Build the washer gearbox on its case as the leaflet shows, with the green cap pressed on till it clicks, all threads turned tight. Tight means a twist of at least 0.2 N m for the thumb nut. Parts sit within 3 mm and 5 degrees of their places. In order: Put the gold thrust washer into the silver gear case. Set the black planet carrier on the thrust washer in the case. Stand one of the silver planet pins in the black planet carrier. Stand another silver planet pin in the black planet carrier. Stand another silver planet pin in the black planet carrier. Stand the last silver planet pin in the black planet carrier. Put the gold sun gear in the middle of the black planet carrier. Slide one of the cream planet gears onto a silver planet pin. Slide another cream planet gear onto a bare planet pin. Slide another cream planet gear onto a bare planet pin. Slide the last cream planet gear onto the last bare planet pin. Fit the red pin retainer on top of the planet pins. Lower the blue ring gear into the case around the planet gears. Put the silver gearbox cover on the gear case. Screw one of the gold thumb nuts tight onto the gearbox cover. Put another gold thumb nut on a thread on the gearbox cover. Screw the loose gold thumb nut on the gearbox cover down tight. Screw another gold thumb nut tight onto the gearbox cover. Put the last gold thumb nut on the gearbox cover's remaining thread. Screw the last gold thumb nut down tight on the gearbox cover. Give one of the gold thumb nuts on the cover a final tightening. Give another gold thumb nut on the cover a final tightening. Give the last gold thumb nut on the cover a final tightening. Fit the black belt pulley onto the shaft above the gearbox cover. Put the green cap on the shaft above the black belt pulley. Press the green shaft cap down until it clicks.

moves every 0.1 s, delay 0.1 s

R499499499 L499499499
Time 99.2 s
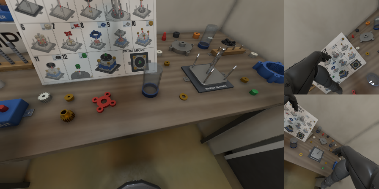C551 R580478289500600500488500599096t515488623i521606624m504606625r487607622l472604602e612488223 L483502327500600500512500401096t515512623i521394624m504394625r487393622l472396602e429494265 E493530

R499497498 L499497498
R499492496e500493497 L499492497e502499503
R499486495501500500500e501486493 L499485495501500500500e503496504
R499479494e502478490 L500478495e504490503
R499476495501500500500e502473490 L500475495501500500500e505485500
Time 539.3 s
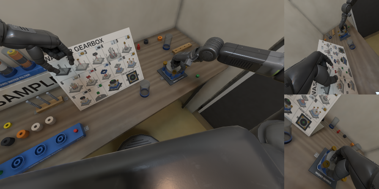C560 R549621365500600500439500579016t515524624i515568625m506543574r491538563l479539559e623557297 L435568317500600501434500425021t515479625i515428626m506457574r490460566l479461560e366541246 E488559

R496499489t502502500i500501500r499501502
R511499493499492499500t504506500
R511499496499478499500t503506500
R505500498500466500500t501502500
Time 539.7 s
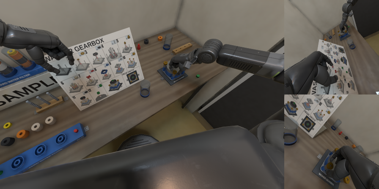C560 R549621361501600500434501575017t515524624i515569625m506543574r490540566l479539560e624558296 L435568317500600500434500425021t515479625i515428626m506457574r490460566l479461560e367541246 E488559

R500499499500461501500t499500500e495499508
R499499500500458500500t499499500
R499498500500455500500
R499499500500450500500
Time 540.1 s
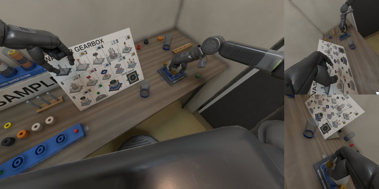C560 R549622361501600500406501533016t515525625i515569625m506543574r490540566l479539560e622558298 L435568318500600500434500425021t515479625i515428626m506457574r490460566l479461560e366541246 E488559

R499500499500444501500
R499499499500451501500
R499499499500470501500
hold
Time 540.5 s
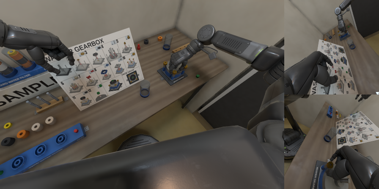C560 R549622361500600500405500470016t515525625i515569625m506543574r490540566l479539560e614562308 L435568317500600500434500425021t515479625i515428626m506457574r490460566l479461560e367541245 E488559

hold
hold
hold
Rt500503500i500497500
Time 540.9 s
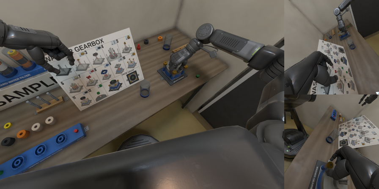C560 R549622361500600500406500466016t515525625i515569625m506543574r490540566l479539560e612562310 L435568317500600500434500425021t515479625i515428626m506457574r490460566l479461560e367541246 E488559

R500500500t500505500i500495500
Rt500505500i500495500
R500500499500502500500t500502500i500495500
R500499499500512500500t500503499i500497499
R500499499500523500500t500511497i501490497m500500498r500501498l500500498
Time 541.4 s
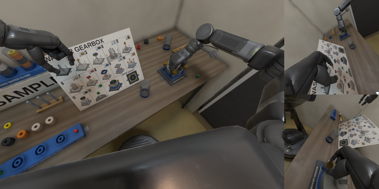C560 R549622361500600500406500466011t515528625i515565626m506543574r490540566l479539560e612562310 L435568317500600500434500425021t515479625i515428626m506457574r490460566l479461560e367541245 E488559

R501499499500530500500t501518495i502485495m500500497r500500497
R500499499500532500500t502519494i503482494m500500497l501500497
R500499500500532500500i503482494m500500497r500500497
R500499500500530500500t504515495i502484495m500500497r500500497l501501498
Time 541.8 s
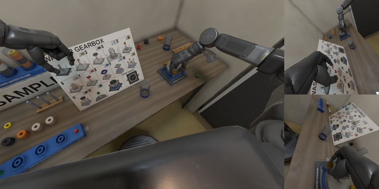C560 R549622361500600500400500494008t513530624i515564625m506543572r490540564l479539558e618561304 L435568317500600500434500425021t515479625i515428626m506457574r490460566l479461560e367541246 E488559

R500499500501520500500t505509498i501490498m500500497r500500497l500500498
Rt505507499i500492498m500500497r500500497l500500498
R500499499500502500500t506508498m500500497l500500498
R500499499t505511497i501489497m500500497r500501497l500501498
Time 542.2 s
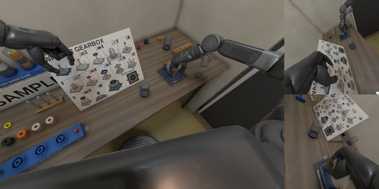C560 R549622361500600500404500527008t513530624i516564626m507544568r490540560l479540554e621560299 L435568318500600500434500425021t515479625i515428626m506457574r490460566l479461560e367541246 E488559

Rt504513496i502488496m500500497l500501498
R500499500500506500500t504515495i502485495m500501498l500501498
R501499500500518500500t504517495i502483494m500501498r500501499
R501499499500527499500t504518494l500501499
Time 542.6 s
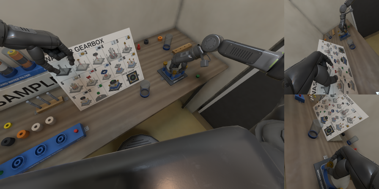C560 R548622361500600500404500529008t514531624i516563625m507544564r490541557l478541552e622560299 L435568317500600500434500425021t515479625i515428626m506457574r490460566l479461560e367541245 E488559

R501499499500532499500i503483494r500501499
R501499500500526500500t505517495r500501499
Rr500501499
R501499500500505500500
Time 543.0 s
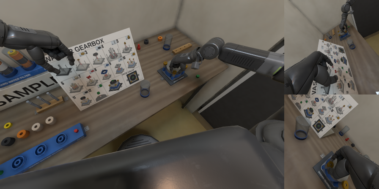C560 R549622361501600499419501558008t513531624i516564625m507545563r490542556l478542551e624559296 L435568318500600500434500425021t515479625i515428626m506457574r490460566l479461560e367541246 E488559

hold
Rt508517494r500501500
Rt506513496i501487496
Rt502505499i500496499r499500500
